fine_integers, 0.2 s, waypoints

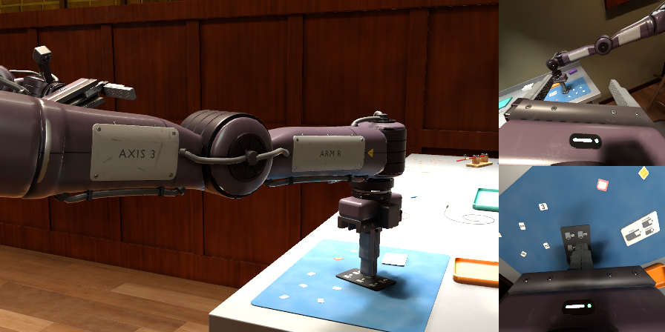R 693 -378 20, 0 0 -100, 96 -29 0, 0. L 521 46 280, -10 -99 -7, -92 12 -38, 110. Camera -146 -679 340, 83 53 -17, 54 -84 0
69266,-37798,1988,-25196,-18721,58,0,52075,4608,28008,9518,-15847,13766,11000

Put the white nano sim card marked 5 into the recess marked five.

69819,-38000,1866,-25216,-18754,53,0,52043,4606,28003,9508,-15855,13775,11000
